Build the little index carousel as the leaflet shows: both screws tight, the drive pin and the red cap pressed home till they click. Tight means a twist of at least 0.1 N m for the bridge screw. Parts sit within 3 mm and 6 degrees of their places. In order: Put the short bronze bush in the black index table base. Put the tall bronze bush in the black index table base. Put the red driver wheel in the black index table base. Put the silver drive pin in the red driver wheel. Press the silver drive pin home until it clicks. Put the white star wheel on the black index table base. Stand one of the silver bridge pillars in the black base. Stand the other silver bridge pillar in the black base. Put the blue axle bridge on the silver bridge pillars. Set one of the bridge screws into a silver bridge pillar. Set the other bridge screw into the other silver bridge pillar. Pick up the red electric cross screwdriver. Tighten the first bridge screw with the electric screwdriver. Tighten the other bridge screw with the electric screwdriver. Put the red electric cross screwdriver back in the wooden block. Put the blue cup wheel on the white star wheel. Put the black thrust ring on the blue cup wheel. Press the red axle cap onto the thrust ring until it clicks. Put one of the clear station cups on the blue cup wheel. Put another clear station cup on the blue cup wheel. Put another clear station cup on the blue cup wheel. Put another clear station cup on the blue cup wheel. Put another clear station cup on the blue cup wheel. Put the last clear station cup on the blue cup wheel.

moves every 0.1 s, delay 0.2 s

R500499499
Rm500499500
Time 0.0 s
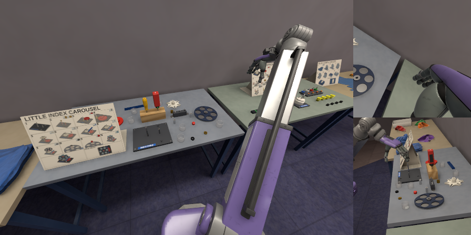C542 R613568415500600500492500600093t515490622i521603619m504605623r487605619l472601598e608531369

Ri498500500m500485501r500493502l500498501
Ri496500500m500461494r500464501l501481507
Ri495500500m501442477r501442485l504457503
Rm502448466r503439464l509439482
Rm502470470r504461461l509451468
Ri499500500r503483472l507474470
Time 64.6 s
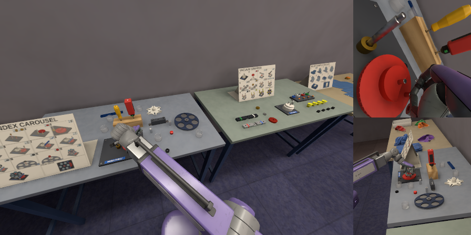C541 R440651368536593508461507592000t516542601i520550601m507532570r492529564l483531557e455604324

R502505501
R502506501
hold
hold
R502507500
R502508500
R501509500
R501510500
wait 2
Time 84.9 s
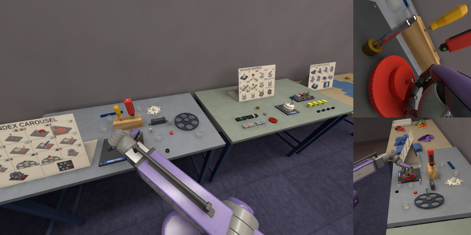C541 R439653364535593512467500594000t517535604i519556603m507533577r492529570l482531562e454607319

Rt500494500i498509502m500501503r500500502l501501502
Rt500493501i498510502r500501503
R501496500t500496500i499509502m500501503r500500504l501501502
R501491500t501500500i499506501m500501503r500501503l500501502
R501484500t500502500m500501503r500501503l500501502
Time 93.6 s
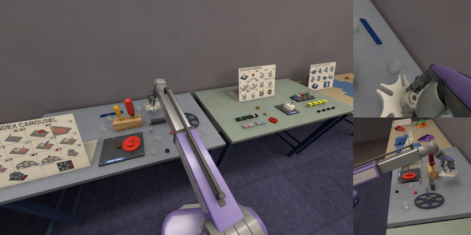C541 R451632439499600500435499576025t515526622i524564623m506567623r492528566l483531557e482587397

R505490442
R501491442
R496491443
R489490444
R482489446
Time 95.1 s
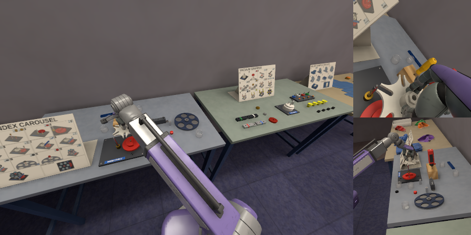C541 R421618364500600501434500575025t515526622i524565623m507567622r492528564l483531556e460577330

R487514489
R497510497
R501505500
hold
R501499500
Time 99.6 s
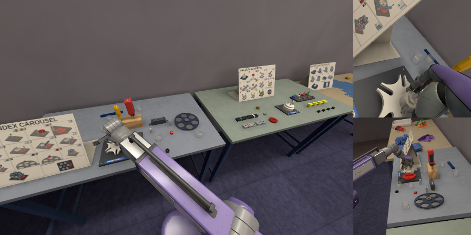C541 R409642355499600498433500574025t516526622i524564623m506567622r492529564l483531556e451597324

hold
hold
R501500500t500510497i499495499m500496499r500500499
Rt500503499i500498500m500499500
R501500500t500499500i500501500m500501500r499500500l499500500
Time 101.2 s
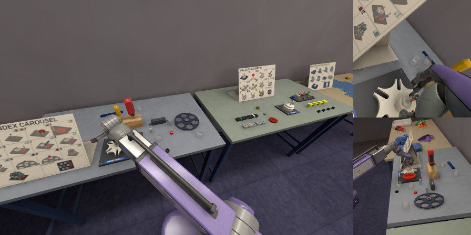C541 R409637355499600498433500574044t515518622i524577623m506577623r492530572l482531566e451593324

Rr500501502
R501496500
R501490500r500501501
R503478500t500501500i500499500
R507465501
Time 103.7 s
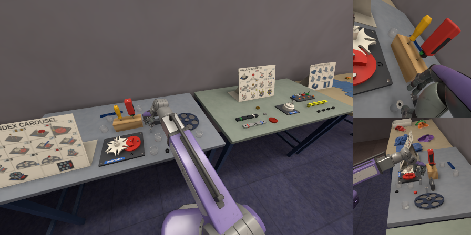C541 R453642390499600500420500560031t515525622i523571623m506571623r491531578l481532570e490595355

hold
Rr500500499
hold
R501500499t500501500i500499500
R502504499500500499500t500504499m500498499r500500499l501500499
R502509498t500501500m500499500l501500500
R502512498t500503500i500497500m500495500
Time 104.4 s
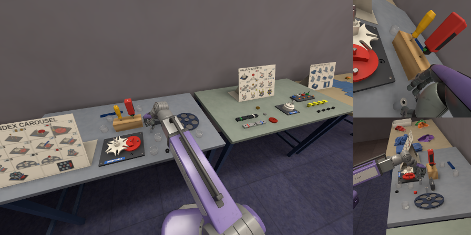C541 R453644390499600500420499560032t515524622i523571623m506571623r491531578l481533571e490599354

R501511499500501500500t500503500i500496500
R501506500t500503500i500496500m500496500
Rt500503500i500496500m500495500
R501501499t500503500i500496500
Rt499503500i500496499m500495500
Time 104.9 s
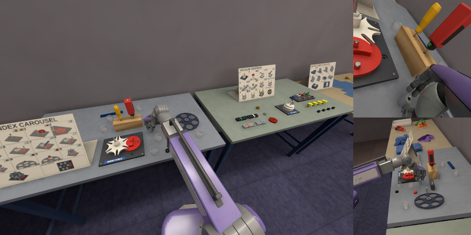C541 R454649390500600500420500560024t515528621i523567623m506566623r492531578l482532570e490603354

Rt499503500i500495499m500495500
Rt500503500m500495500
Rt500504500i500499500m500495500
Rt500499500m500501500
Ri500499500
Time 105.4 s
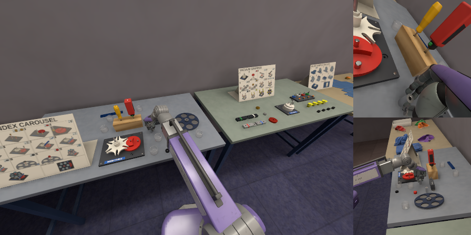C541 R454650390501600500420500561013t515531622i524561622m506559623r492531578l482532570e490603354

Rm500501499
hold
Ri500499500
Ri500499500
hold
Ri500496499
Ri500495499
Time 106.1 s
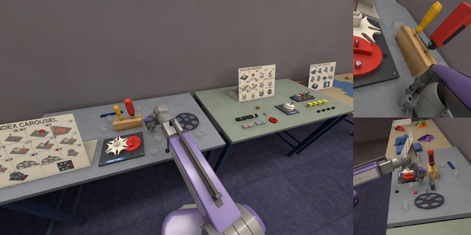C541 R454650390501600500420500561014t515530622i524560622m506560623r492531578l482532570e490603354

Rt500501500i500501500
Rt501507498i499500500m500498499
Rt501508498r500499496l501499497
Ri499497499l501499496
R501498500i500496499m500497499r500499496
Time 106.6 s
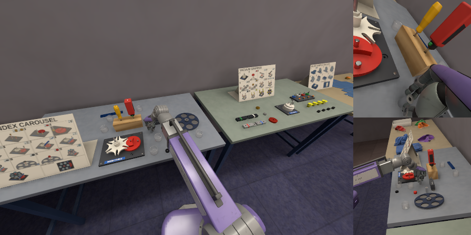C541 R454650390501600500420500561013t515531622i524559622m506559622r492531578l482532570e490603354

R501493500t500506499i499495499m500496499r500499496l501499496
R500486499499499500500t500507498i499495499r500499496l502500496
R493477497499495499500r500499496
R485473495499490498500t501509498i500495499m500496499r500499496l501500496
R478479492498486497500t501509497r500499496l501499496
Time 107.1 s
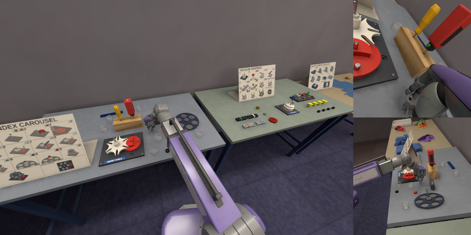C541 R454647389501600500420501560011t515532622i523558622m506559622r492530572l483531564e490601354

R475488491497483496500t501511497i499495499m500495498r500499496
R473495491497482496500m499494497r500499496l500500497
R471496490498481496500t502512496i499494498r500500496
R471497490498481496500
R471497490498482495500r500500497
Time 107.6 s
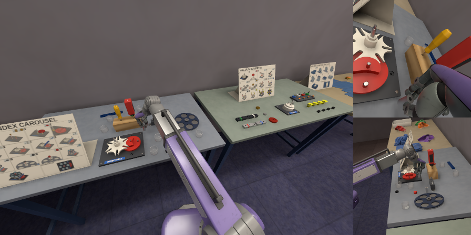C541 R442639386507600497408508538010t514532622i524558622m506558623r492528567l484530558e479593359

R472497490499482495500
R472498490500482496500
R474505490500483496500
R478512491499485496500
R486515494499491498500
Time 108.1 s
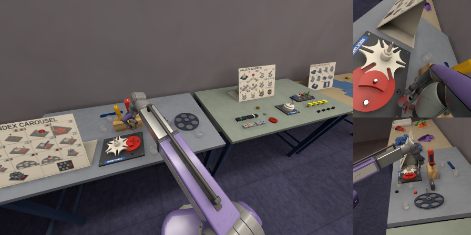C541 R427638380517599500402517506010t515533622i525558622m506557622r492528565l483531557e462590363

R495514497500496500500
R500508499
hold
hold
hold
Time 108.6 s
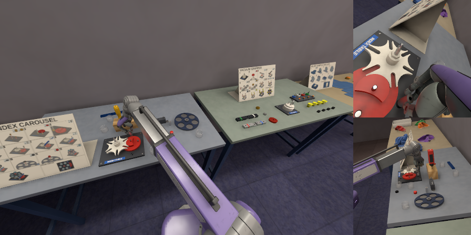C541 R421645378520598502403521491010t515533622i525558622m506557622r492528565l483531557e454594364

R502501500501500500500
R503502500
R503503499502500499500
R503503499502500499500
R502503499
R501502500
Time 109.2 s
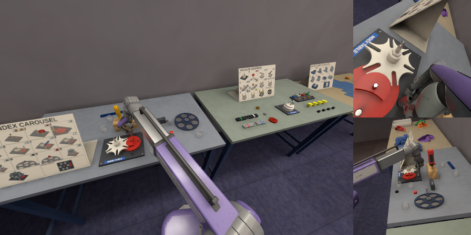C541 R421646378521598503403521491010t515533622i525558622m506557622r492528565l483531557e454595364

R499501500
R498500500
R498499499
R498498499500500501500
R501498499500500505500
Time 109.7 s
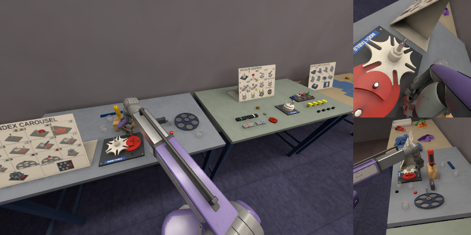C541 R421648378521598504403522491010t515533622i525558622m506557622r492528565l483531557e453597363

R504498500500500509500
R506499500499500511500
R506500500499500511500
R506500500499500510500
R506500499499500509500
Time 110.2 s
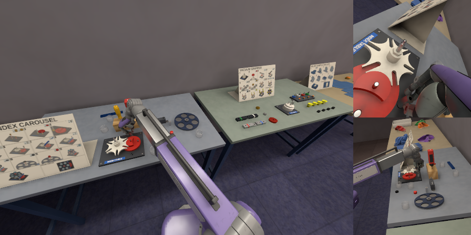C541 R421647378511599504401512491009t515533622i525558622m506557622r492528565l483531557e458598363

R505500500
R504500500500500501500
hold
hold
hold
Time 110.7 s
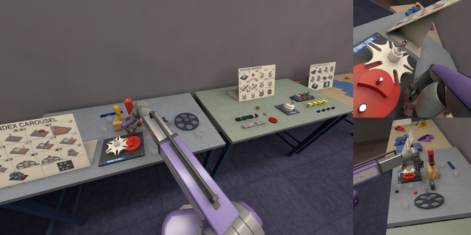C541 R423648378500600503400500491009t515533622i525558622m506557622r492528565l483531557e465601363

Rt501506498i499496499m500498499
R501500499t499500500i500499500m500499500r500500501
Rt500499500i500501500m500501500r500500501
Rr500500499
Rt500499500i500501500m500502500r500500499
R501498500i500502500
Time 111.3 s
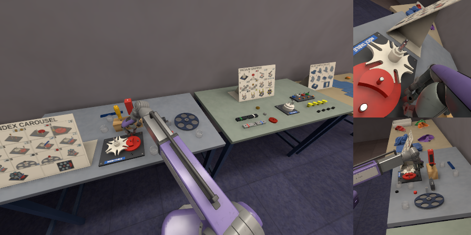C541 R423648378500600503400500491012t514531622i525558622m506558622r492528565l483531557e465601363

R501493500t500495500i500506500m500506500r500500501
R501488500t501494500i500509501m500509500r499501505l500499505
R501486499t501495500i499508501r499501506l500501509
R501487499t501498500l500500506
R501491499m501502500r500502506l500501504
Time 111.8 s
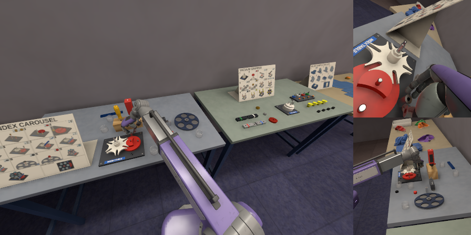C541 R423646378500600503400500491022t514527622i525564622m506564622r492528567l483530558e465599363

Rr500502505l500500502
Rl500500502
Rr500501503l500502506
hold
R501496500
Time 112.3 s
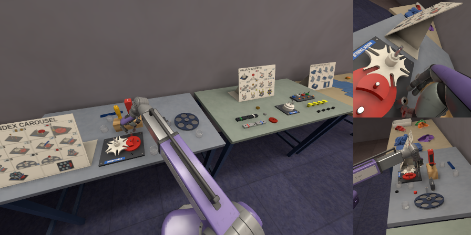C541 R423643378500600503400501491029t515525622i524569623m507569622r492531576l483531565e465596363

R501491500
R507485503500503500500i500501500m500501500l500500501
R517481507500507500500
R527483512500511500500
R536491516500515500500
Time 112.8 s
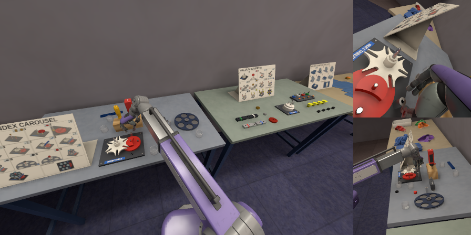C541 R424640379500600503400501492029t515525622i524569623m507569622r492532578l482532570e466594363

R541498518499517500500
R543500519499518500500
R542500519500518500500
R542500519500518500500
R543500519500518500500t500499500
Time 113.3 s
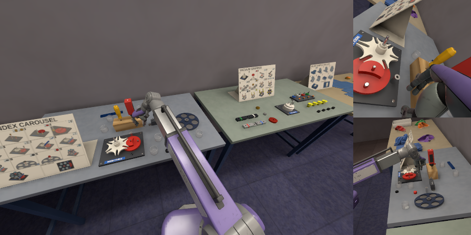C541 R442636387500600501402500519030t515525622i524570623m507570622r492532578l482532570e482591364

R543500519500518500500
R543500519500518500500
R543500519500518499500
R542500519500517500500i500501500m500501500
R542500520500517500500
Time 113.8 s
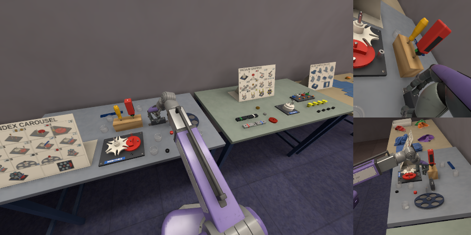C541 R463636398500600500413500549030t515525622i524570623m507570622r492532578l482532570e499592364

R539505518500516500500
R533514514500514500500
R523518509500510499500
R511516504
R504511501
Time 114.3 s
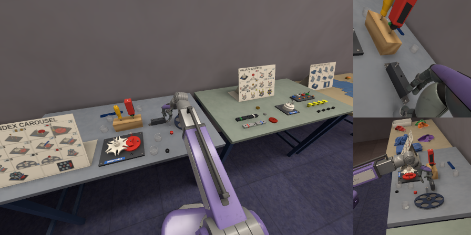C541 R483639407499600499431500572031t515524622i524571623m507571622r492532578l482532570e512595366

R501505500501500500500
hold
hold
hold
R501504498
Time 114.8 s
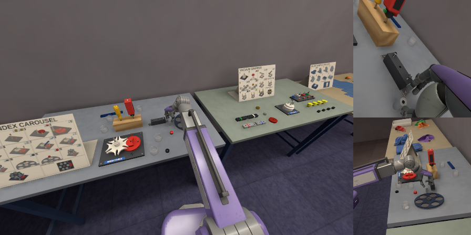C541 R486644409500600500434500575031t515524622i524571623m507571622r492532578l482532570e514599366

R502510496t500502500i500498500m500499500
R501512497500501500500t500505500i500495500m500496500
R501510499i500495500
R501506499t500504500i500495500m500496500
R501503499t500504500i500495499m500496500
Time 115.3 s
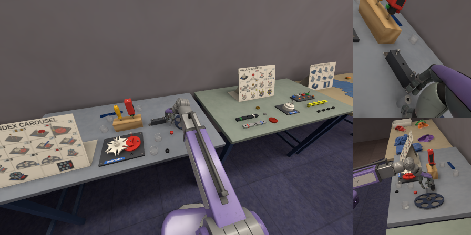C541 R486648408500600500434500575028t515526622i524569623m507570622r492532578l482532570e514602365

Rt500504500i500494499m500496500
R501500500t500504500m500496500
Rt500504500i500498500m500496500
Rt500499500m500496500
Ri500504501m500496501
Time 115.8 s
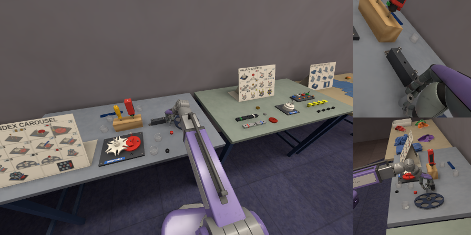C541 R486650408500600500435500576015t515532622i524561622m507563622r492532578l482532570e514603365

Rt500502499i500502500m499500500
Rt500509498i499499500m500499499r500499498l500500499
Rt501510497r500499496l501499496
Rt500505499m500498499
Rt500504499i500496499m500496498r500499496l501499496
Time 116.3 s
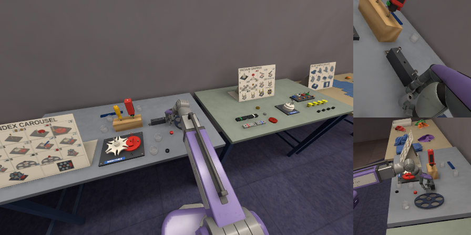C541 R486650408500600500435500576012t515535621i524563623m506561623r492531578l482532570e514603365

Rt500505499m499495498r500499496l501499496
R501496499t501506498i499496499r500499496
R501490499t501508497i499496499r500499496l501500496
R499480497500501499500r500499496l501500496
R495468493500503499500r500499496
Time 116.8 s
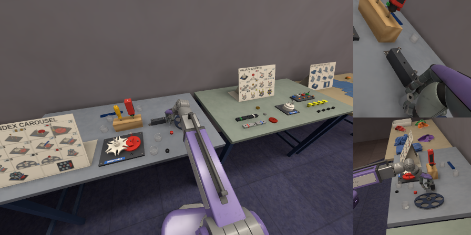C541 R486649408500600500435500576011t515535622i524562623m506560622r492530572l483531563e514603365

R488466485499507499500i499495499r500499496l501500497
R479473473498512499500t501508497r500499496l500500498
R472484465497516499500t501510497i499494499m500495499r500500496l500500498
R468492462497518499500
R468498463496518498500m500495498
